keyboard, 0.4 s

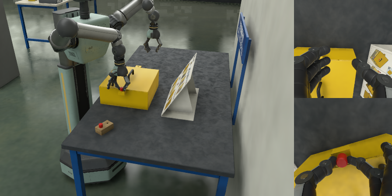R -145 768 1477, 3 100 -3, -89 4 45, 15, tips 0 -19 145, 23 78 145, 0 14 145, -23 78 144. L 50 668 1869, 0 100 -1, 96 0 -28, 41, tips 0 26 145, 23 -33 146, 0 -32 147, -23 -33 147. Base. Camera 912, 0 49 87, 100 -1 0

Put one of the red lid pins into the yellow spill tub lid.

R> a1 f4 x15 thumb 0 2 -1 middle 0 2 2 ring 0 -1 1
